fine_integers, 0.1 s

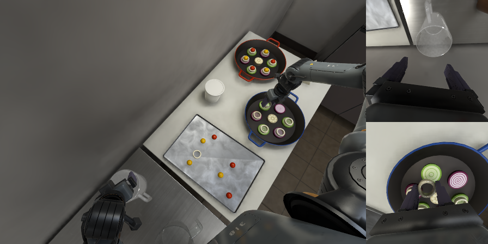R 288 -669 1076, 0 0 -100, -41 -91 0, 43. L 336 144 1291, 42 0 -91, 0 100 0, 94. Base. Head -35 69. Camera 206 -32 1893, 30 -21 -93, -57 -82 0
28832,-66854,107615,-30685,6603,30,4265,33551,14358,129116,-14,27093,-4,9400,0,0,0,-6120,11963

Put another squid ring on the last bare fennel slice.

28543,-68479,107115,-30722,6608,18,4200,33545,14385,129128,-17,27095,0,9400,6,7,-3,-6100,11964
